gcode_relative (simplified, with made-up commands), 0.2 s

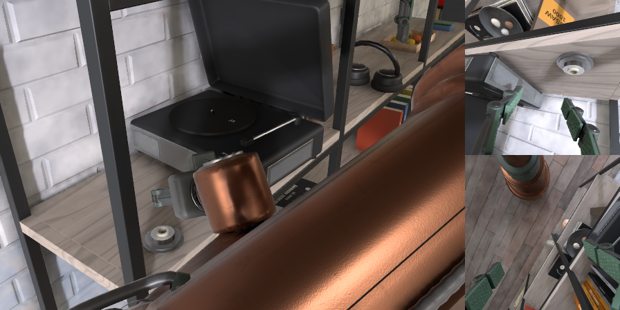R 509 37 290, 0 0 -100, 0 100 0, 138. L 373 517 93, 82 20 -53, -24 97 0, 76. Camera -264 516 511, 87 -10 -48, -13 -99 -1

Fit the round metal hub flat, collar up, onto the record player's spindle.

T1 G91 G1 X0.0 Y-0.1 Z0.0
T2 G91 G1 X-16.6 Y11.4 Z-8.1 A0.0 B0.6 C7.9 S75.9
